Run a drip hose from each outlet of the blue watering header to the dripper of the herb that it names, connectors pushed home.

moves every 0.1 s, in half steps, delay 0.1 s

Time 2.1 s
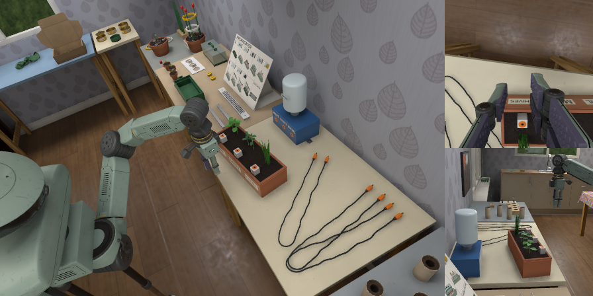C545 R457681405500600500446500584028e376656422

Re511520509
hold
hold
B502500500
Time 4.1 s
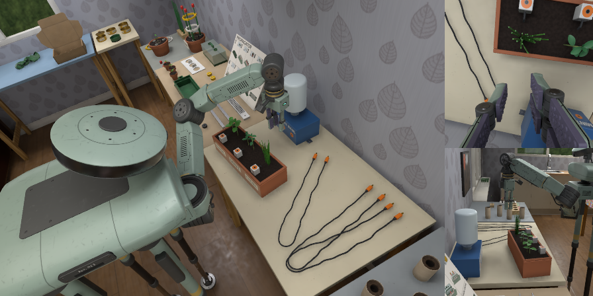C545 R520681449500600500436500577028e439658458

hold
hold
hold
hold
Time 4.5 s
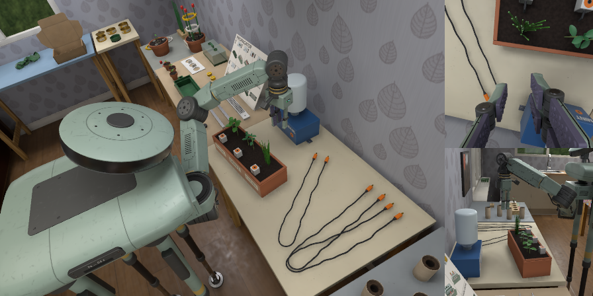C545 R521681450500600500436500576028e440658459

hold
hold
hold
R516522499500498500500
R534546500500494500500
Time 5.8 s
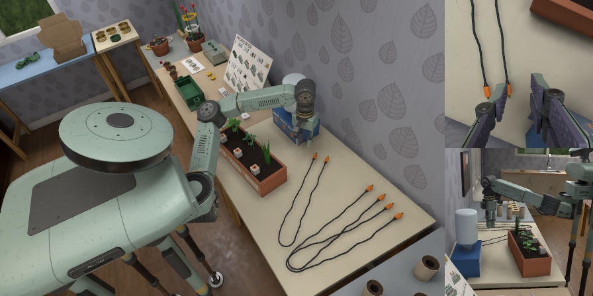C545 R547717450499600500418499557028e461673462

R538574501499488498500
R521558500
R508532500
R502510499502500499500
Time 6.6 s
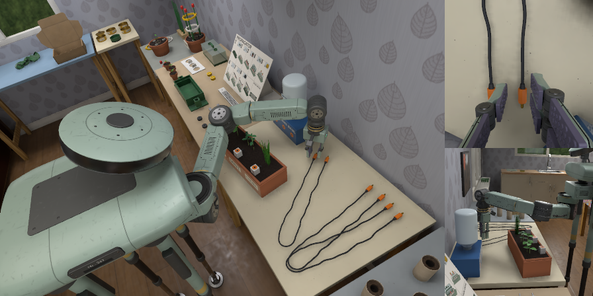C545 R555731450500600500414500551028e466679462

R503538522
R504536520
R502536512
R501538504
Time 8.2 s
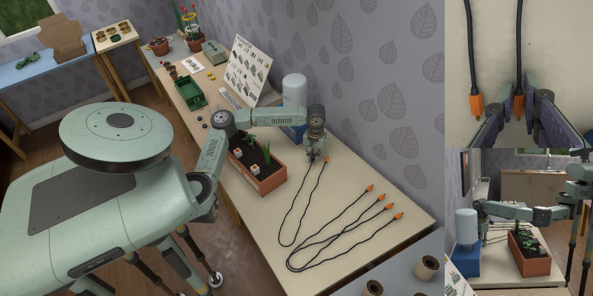C545 R555745454500600500414500551013e466685464

R487440512501502502500
R471408528504510507500
R453398546510520514500
R439402560515528521500
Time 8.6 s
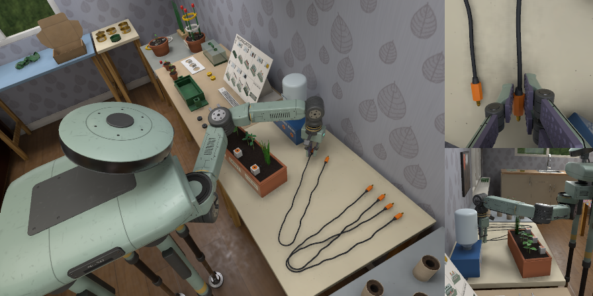C545 R550728460496600504418494557013e463676463

R429416570518534526500
R418446581523536527500
R412478587524538524500
R412518587525538522500
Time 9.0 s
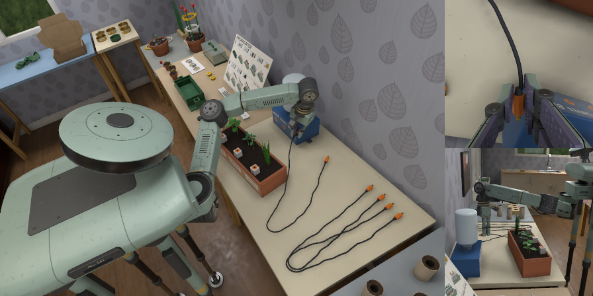C545 R536716474483597519434475571012e455667461

R415544586527538519500
R427566576524532516500
R446574562521524513500
R472570544513516509500
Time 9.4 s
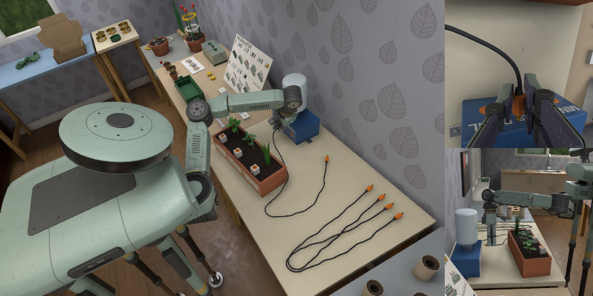C545 R520726491479589539458455579012e442669463

R496556528507510504500
R504530513
R504510505
hold
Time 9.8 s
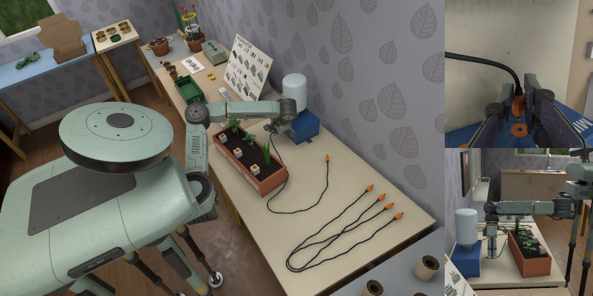C545 R518736496479587545464450579012e442672464

R500500500
hold
R502500501
R508498506500498500500
R516498510
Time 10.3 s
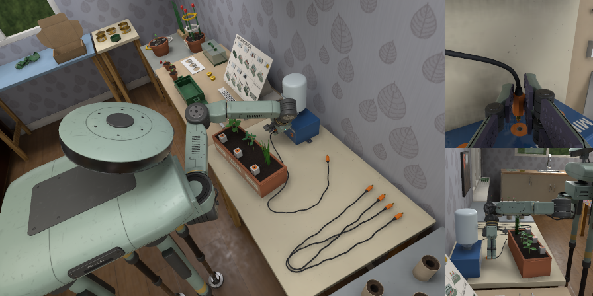C545 R519736496479587545463450579012e443672464

R518500511
R517500509502500499500
R519500507501500498500
R519500507501502496500
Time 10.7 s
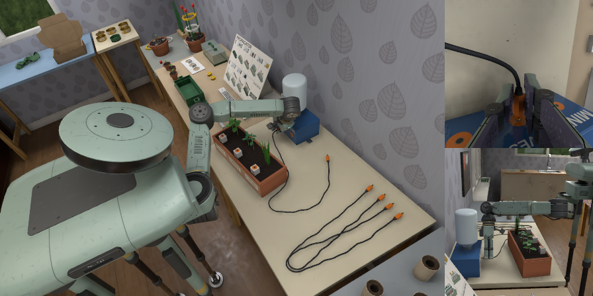C545 R522736498478587545462450578012e446672464

R523500508503502495500
R525498507505504494500
R528498508
R528498510502504493500
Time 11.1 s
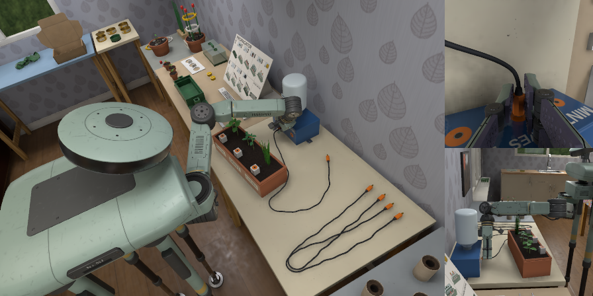C545 R524736499479587545462450578012e448673464

R528498508
R526498509
hold
hold
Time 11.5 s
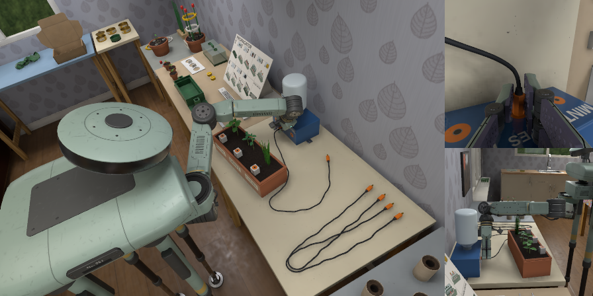C545 R524736499478587545462450578012e449673464

R516498504503504495500
R506500500501502498500
R502500499500502500500
R498500499500502500515
hold
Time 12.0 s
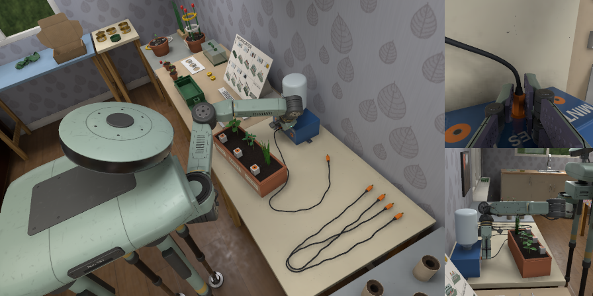C545 R524736499478587545462450578012e448672464

hold
R499498498500500500500
hold
hold
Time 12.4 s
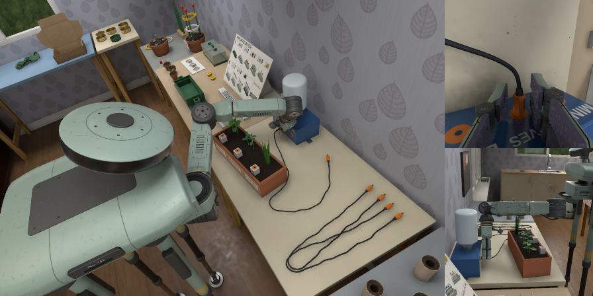C545 R524736499478587545463450578028e448672464

hold
hold
R500478485
R503454470
R519426452493492496500
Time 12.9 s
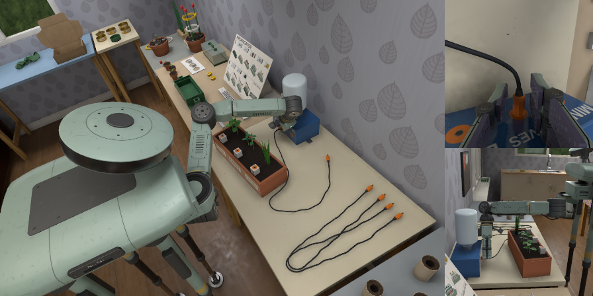C545 R524733497478587545462450578028e448670463

R537418443481484491500
R555424433472474483500
R564442428466466479500
R574460421465462475500
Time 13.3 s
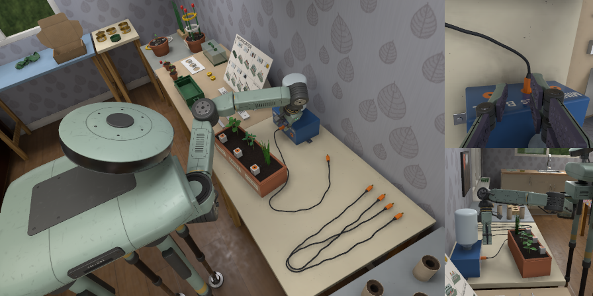C545 R532717484481594529448465578028e455666461

R578480420469462474500
R576494420473466475500
R570498427478472477500
R557500441485482484500
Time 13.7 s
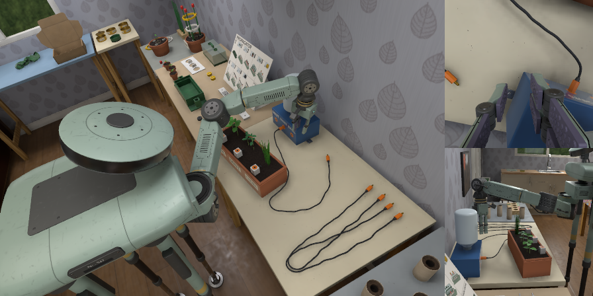C545 R548713468494600505426492567028e463669460

R545500455493490492500
R526500475497496497500
R510500491
hold
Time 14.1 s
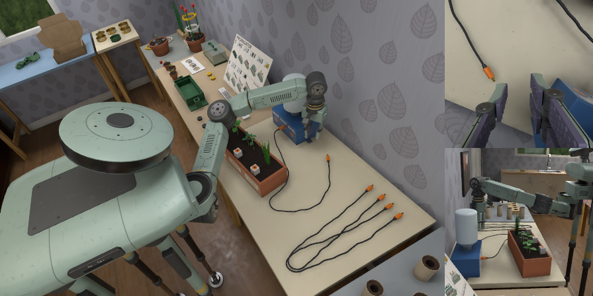C545 R555713460499600500421499561028e467670459

hold
hold
hold
Re494484495
Re493464490
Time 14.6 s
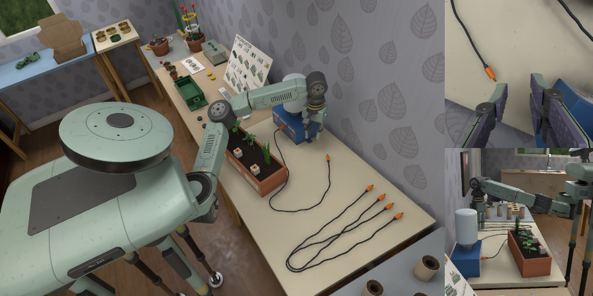C545 R555713460500600500421500562028e467669459

Re491452484
Re495460485
hold
hold
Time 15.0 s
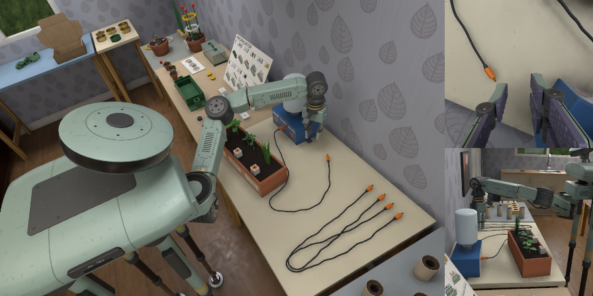C545 R555713460499600500421500562028e466661457

hold
R514514490500492500500e511514503
R527528479500482500500e525530505
R541540469500464500500e537528499
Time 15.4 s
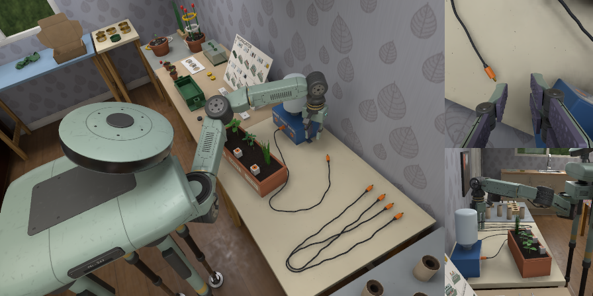C545 R557715459500600500419500559028e468664457

R547546463502450499500
R549552462502444499500
R546556465500446500500
R530552476499462498500
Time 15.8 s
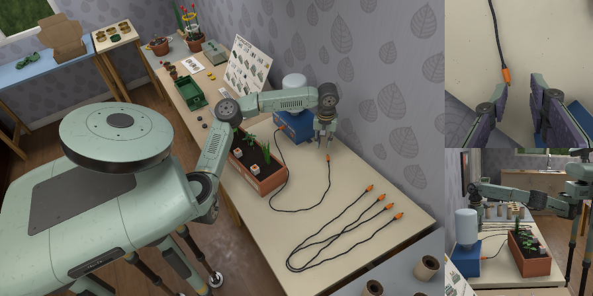C545 R566725451499600500404499527028e478668455

R514542490499482498500
R501524498500494500500
hold
hold
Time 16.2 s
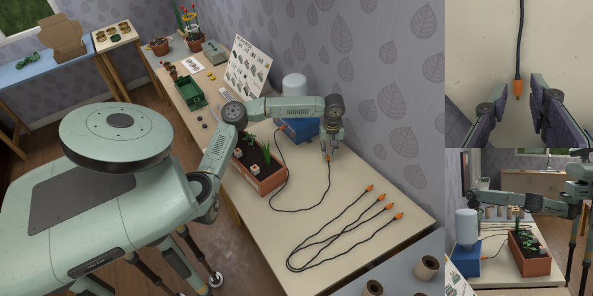C545 R569732449499600500401499514028e480671455

hold
hold
hold
R502524499
R502548499
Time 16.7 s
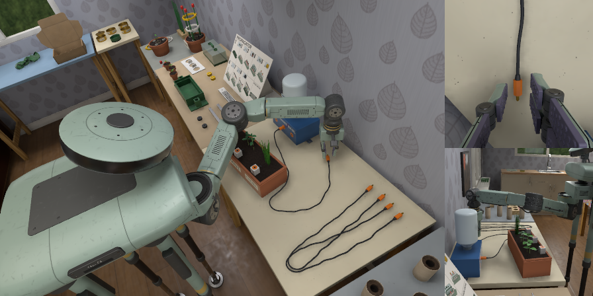C545 R569734449500600500401500514028e480671455

R500554500
R500544500
R500530500
R500520500
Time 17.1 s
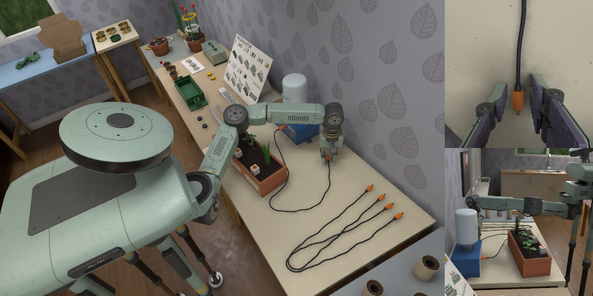C545 R570744449500600500401500514028e480676456

R500510500
hold
hold
R500500500499500498472
hold
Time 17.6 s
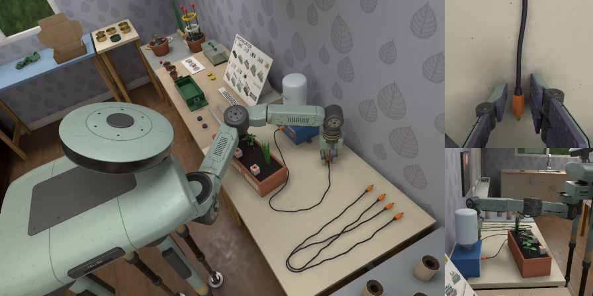C545 R570744449500600500401500514027e480676457

R500500500500500500500
hold
hold
hold
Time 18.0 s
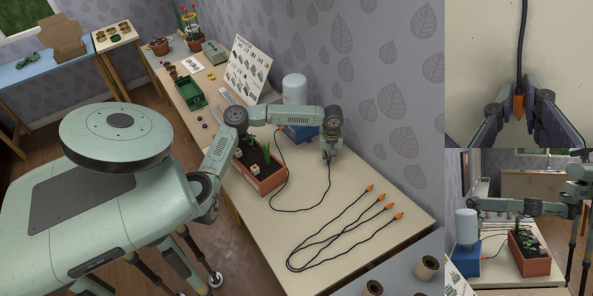C545 R570744449500600500401500514014e480676457

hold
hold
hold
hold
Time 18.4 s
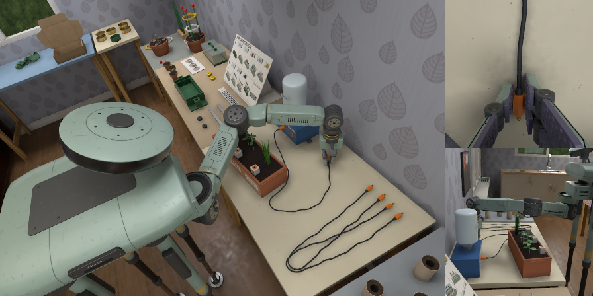C545 R570744449500600500401500514013e480676457

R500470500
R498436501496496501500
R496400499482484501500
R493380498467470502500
